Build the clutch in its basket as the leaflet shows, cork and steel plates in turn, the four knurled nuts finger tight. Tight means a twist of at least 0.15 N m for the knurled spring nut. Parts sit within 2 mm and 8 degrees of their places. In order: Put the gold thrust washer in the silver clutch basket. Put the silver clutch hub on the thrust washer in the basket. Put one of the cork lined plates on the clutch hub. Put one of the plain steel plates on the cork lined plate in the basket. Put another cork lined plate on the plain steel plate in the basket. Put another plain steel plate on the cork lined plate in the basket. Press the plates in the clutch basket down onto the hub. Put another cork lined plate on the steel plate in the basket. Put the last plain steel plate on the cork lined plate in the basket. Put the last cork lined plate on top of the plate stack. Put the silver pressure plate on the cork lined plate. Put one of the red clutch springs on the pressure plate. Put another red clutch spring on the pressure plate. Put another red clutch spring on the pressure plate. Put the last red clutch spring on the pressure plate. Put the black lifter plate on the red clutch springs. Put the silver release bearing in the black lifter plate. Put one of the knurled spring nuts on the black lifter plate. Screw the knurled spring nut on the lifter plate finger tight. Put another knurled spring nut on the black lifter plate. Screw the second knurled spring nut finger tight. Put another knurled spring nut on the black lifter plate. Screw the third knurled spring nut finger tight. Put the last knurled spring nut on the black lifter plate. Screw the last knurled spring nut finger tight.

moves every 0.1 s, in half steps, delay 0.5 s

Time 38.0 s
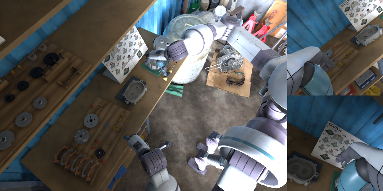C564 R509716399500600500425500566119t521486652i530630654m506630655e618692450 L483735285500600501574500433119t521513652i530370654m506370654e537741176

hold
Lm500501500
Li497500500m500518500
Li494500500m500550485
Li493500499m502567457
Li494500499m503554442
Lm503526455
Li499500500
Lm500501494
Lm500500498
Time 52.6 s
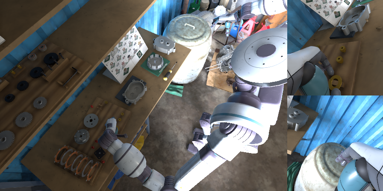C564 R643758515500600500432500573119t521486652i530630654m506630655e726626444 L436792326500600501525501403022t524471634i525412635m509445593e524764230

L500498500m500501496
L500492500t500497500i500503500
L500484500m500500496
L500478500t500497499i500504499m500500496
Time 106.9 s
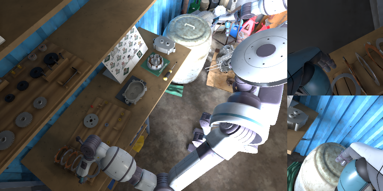C564 R643758515500600500432500573119t521486652i530630654m506630655e726625444 L404772261497600501544500590105t521505653i533380655m509379655e514755234

L500538498
L500534500
L500526500e505504495
L500522500
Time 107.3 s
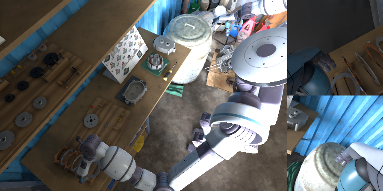C564 R643758515500600500432500573119t521486652i530630654m506630655e726625444 L405774262499600500544500590105t521505653i533380655m509379655e513755234

L500520500
L500514500
L500514500
hold
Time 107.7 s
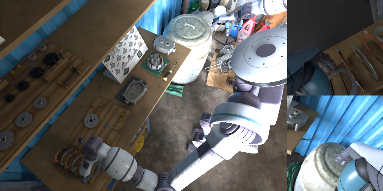C564 R643758515500600500432500573119t521486652i530630654m506630655e726625444 L405781262499600500544500590105t521505653i533380655m509379655e516758234

hold
Lt500498500i500503500m500505501
Lt500496500i500505500m500506501
Lm500506501
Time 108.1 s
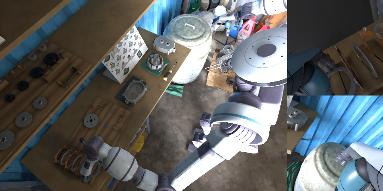C564 R644758515500600500432500573119t521486652i530630654m506630655e726625444 L405783262498600499544502590105t521505653i533380655m509379654e516759234

Lt500497500i500504500m500506501
Lt500497500i500505500
Lt500497500m499506501
Lt500497500i500505500
Lt500502500i500505500
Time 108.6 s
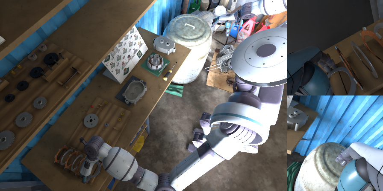C564 R643758515500600500432500573119t521486652i530630654m506630655e726625444 L405783261498600498544502590103t521504654i533381655m509380654e516759234

Li500505500
Li500505500
Li500505500m500501501
Lt500497500i500502500m500503500
Lt500490501i500504501m500506501
Lt501484501i500506500m500509500
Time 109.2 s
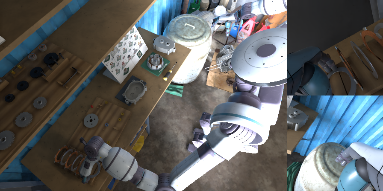C564 R643758515500600500432500573119t521486652i530630654m506630655e726625444 L405783261498600498544502590094t521499653i533389655m509381654e516759234

L500508502t501488501i500506500m500508501
L500504502t501495501i500505500m500504501
L500498500t500496500i500505500
L502492500t500496500m500501500
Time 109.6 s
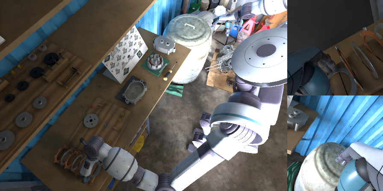C564 R643758515500600500432500573119t521486652i530630654m506630655e726625444 L405783261498600498544502590094t521501653i533392654m509381654e516759234

L504484499t500495500i500504500m500502500
L508476497t500492500i500506500m500506500
L511470496t500492500i500506500m500507500
L511468494t500504499i500501500m500501500
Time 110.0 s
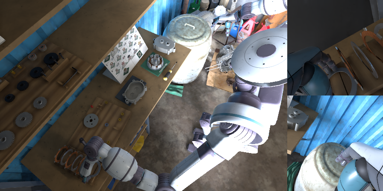C564 R643758515500600500432500573119t521486652i530630654m506630655e726625444 L405783261498600500544501590086t521495654i534392655m509386654e516759234

L508478497t500504499i500502500m500501500
Lt500501499i500504500m500504500
Lt500496500i500505500
L500500500t500495500i500505500m500505500
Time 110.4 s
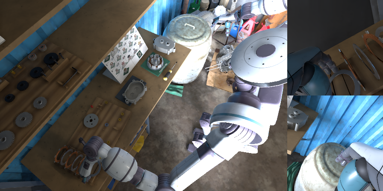C564 R643758515500600500432500573119t521486652i530630654m506630655e726625444 L406779261499600500544500590073t521488654i534399655m509390655e516758233

Lt500495500i500505500m500505500
Lt500496500i500505500m500505500
Lt500496500i500505500m500505500
Lt500496500i500505500m500506500
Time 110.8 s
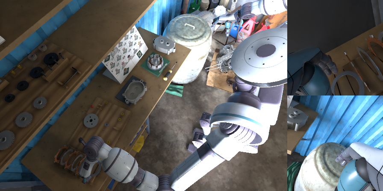C564 R643758515500600500432500573119t521486652i530630654m506630655e726625444 L407775260499600500544500590070t521489653i534403655m509394655e516757232

Lt500496500i500505500m500506500
Lt500496500i500505500m500506500
Lt500495500i500505500m500506500
Lt500495500i500505500m500506500
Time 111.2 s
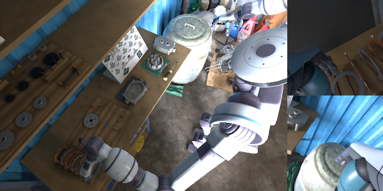C564 R643758515500600500432500573119t521486652i530630654m506630655e726625444 L407775260499600500544500590059t521484653i534409655m509400655e516757232

Lt500495500i500506500m500506500
Lt500495500i500506500m500506500
Lt500495500i500506500m500506500
Lt500495500i500506500m500506500
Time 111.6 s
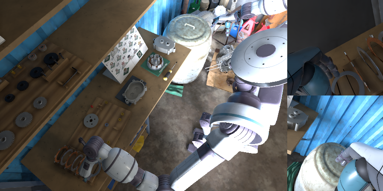C564 R643758515500600500432500573119t521486652i530630654m506630655e726625444 L407775260499600500544500590049t522480653i534415655m509406655e516757232

Lt500495500i500506500m500506500
Lt500495500i500506500m500506500
Lt499494500i500506500m500506500
Lt499494500i500506500m500506500
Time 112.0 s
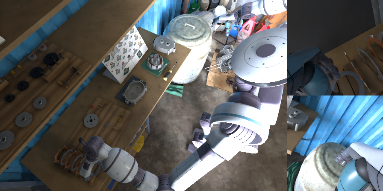C564 R643758515500600500432500573119t521486652i530630654m506630655e726625444 L407775260499600500544500590034t522473653i534422655m509415655e516757232

Lt500494500i500505500m500506500
Lt500494500m500506500
Lt500494500m500506500
Lt500494500m500506500
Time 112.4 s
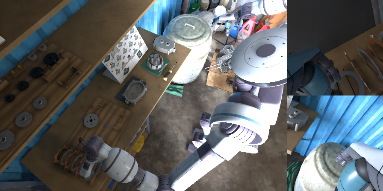C564 R643758515500600500432500573119t521486652i530630654m506630655e726625444 L407775260499600500544500590021t522468653i534430655m509422655e516757232

Lt500494500m500505500
L502500500500504500500t500500499i500488501m500494499
L504500497500512500500t500505500i500488500m500489499
L507498495500522500500t500510500i499491499m500486500
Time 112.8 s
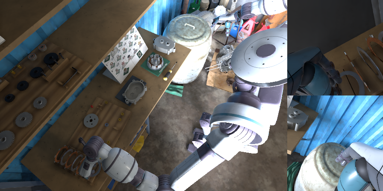C564 R643758515500600500432500573119t521486652i530630654m506630655e726625444 L407775260499600500544500590009t521461653i534435655m509429655e516757232

L513498492500530500500t500511500i500488499m500487500
L515496493500536500500t500511500i500488500m500488500
L515498493500538500500t500511500i500486500m500489500
L515496493500538500500t500512500i500488500m500489500
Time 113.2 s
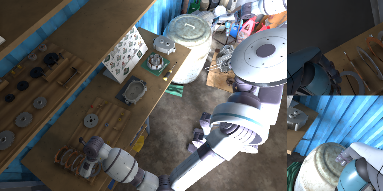C564 R643758515500600500432500573119t521486652i530630654m506630655e726625444 L407775260499600500546500589004t522456653i534430656m509431654e516757231

L515496493502540500500t500512500i500488500m500489500
L513496494502540500500t500512500i500489500m500489500e537474448
L513496492502538500500t500512500i500489500m500489500e536470451
L511498494502538500500t500512500i500489500m500489500
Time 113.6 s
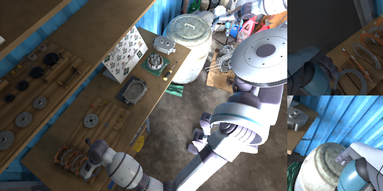C564 R643758515500600500432500573119t521486652i530630654m506630655e726625444 L410775259499600500562501579029t521467653i534418655m509416654e522755224

L509498494502540500500t500512500i500489500m500489500
L509498496500540502500t500511500i500489500m500489500
L509498496500540502500t500511500i500489500m500489500
L509498496502538500500t500511500i500489500m500489500
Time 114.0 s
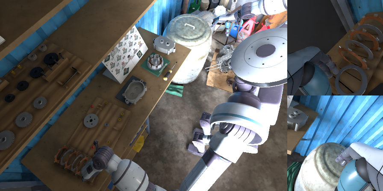C564 R643758515500600500432500573119t521486652i530630654m506630655e726625444 L413775258499600500583501556061t521483653i533401655m509401654e529751214

L508498497502538500500t500511500i500490500m500489500
L506500497502540500500m500493500
L504500497502540500500
L504500497502538500500
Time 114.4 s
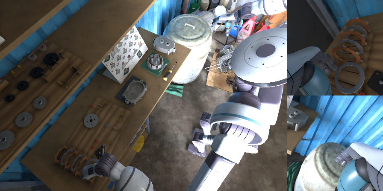C564 R643758515500600500432500573119t521486652i530630654m506630655e726625444 L415774257499600500595501530089t521497653i534387655m509387654e536746206

L504500497500538500500
L504500499500538500500
L504500499502540500500
L502498500502540500500
